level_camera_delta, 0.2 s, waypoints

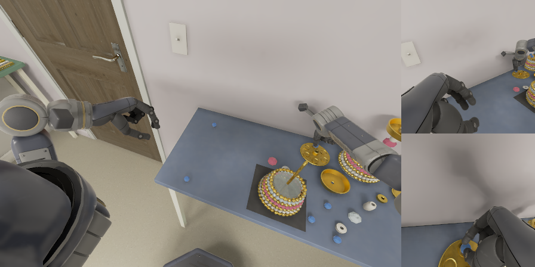R 491 601 459, 0 100 0, 87 0 49, 0, tips 8 38 121, 18 55 124, 7 44 63, -10 42 57, -21 41 52. L -132 347 306, 57 82 -4, -49 30 -82, 19, tips 15 -30 124, 24 -64 125, 6 -64 125, -10 -40 66, -21 -40 59. Base. Camera 628, 0 76 65, 100 0 0

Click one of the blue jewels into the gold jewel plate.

R499497498500500500500t510521492i503479489m500501500r499501499l500501499 L500499499500500500501i500500500r500500500l499500499 B500500500
